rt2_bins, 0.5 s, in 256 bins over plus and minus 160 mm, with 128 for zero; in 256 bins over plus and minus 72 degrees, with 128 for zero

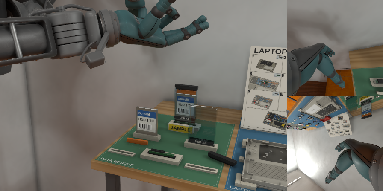R 622 44 387, 80 18 57, 18 84 -51, 96, tips 15 -12 123, 23 106 124, 6 106 125, -10 40 66. L 351 462 300, 11 -4 -99, 40 -91 8, 96, tips 15 12 123, 21 -106 124, 4 -106 125, -13 -107 122. Camera 748 -470 373, -37 89 -28, 92 39 1

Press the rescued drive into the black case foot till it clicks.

0 115 110 42 185 205 123 0 128 128 128 128 128 128 128 128 128 128 128 128 128 128 128 128 128 128 0 128 128 128 128 128 128 128 128 128 128 128 128
